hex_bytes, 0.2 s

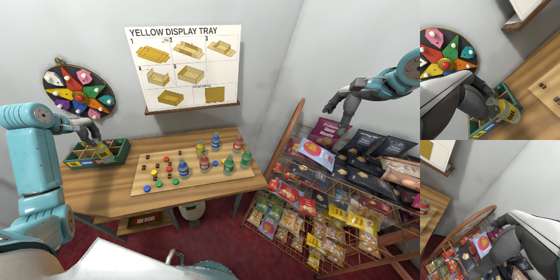R 382 257 354, 0 100 0, 26 0 96, 96, tips 15 -12 123, 21 106 124, 4 106 125. L -459 394 400, 0 100 2, 19 2 -98, 15, tips 15 -31 124, 21 -61 126, 4 -61 125. Base. Camera 595, 0 70 72, 100 0 0

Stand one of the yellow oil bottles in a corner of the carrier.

80080080080080080000080080080080080080080080080061E68E7EF7F47F0640FED800800800800800800800800800800800800
